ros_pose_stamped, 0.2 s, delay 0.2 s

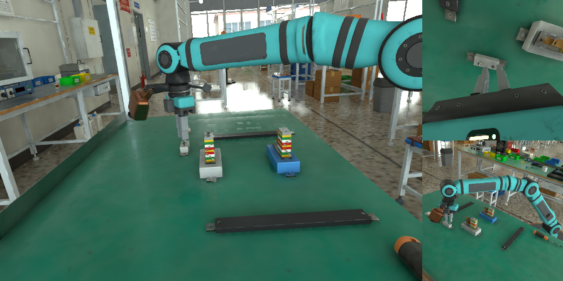R 953 -375 57, 0 0 -100, -62 79 0, 18. Base. Camera 714 396 314, 18 -93 -33, -98 -17 -6
pose: {position: {x: 0.9528, y: -0.3752, z: 0.0568}, orientation: {x: -0.327, y: 0.945, z: 0.000, w: 0.001}}
gripper: {position: 0.0176}
base: {forward: 0.0000, left: 0.0000, turn_left: 0.000}

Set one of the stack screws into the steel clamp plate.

pose: {position: {x: 0.9529, y: -0.3753, z: 0.0404}, orientation: {x: -0.327, y: 0.945, z: -0.001, w: 0.001}}
